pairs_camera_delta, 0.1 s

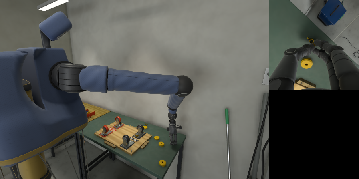R 342 482 1222, 6 98 21, 3 21 -98, 0, tips 0 -8 175, 15 8 178, -15 4 176. Base. Camera 826, -1 -97 -26

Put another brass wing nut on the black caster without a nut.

position x=-7 y=-8 z=-1 rotation rx=+1.0 ry=+1.5 rz=+0.0 thumb thumb_x=+0 thumb_y=+9 thumb_z=-4 index index_x=+0 index_y=-9 index_z=-4 middle middle_x=+0 middle_y=-4 middle_z=-2
